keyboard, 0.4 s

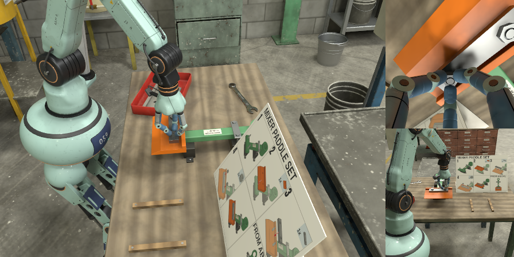R -92 662 828, 1 100 1, 94 -1 35, 12, tips 0 -13 146, 13 7 146, -12 8 146. Base. Camera 783, -3 62 78, 100 4 0

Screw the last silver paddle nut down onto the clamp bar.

> a1 i1 e45
